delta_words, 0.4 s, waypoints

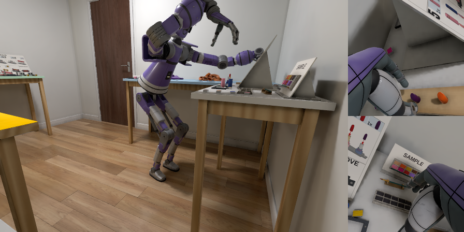R 242 -147 862, 0 100 0, 78 0 -62, 96, tips 15 -12 123, 21 106 124, 4 106 125, -13 107 122. L 682 28 1303, 0 100 0, -7 0 100, 18, tips 15 -24 124, 15 -71 126, 6 -43 74, -10 -40 66. Base. Camera 929, 1 26 97, 100 -2 0

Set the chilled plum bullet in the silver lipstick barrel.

R right 0 L right 1 down 19 away 1 tipaway 0 close 11t500493500i501508500m500500500r500500500 B500500500
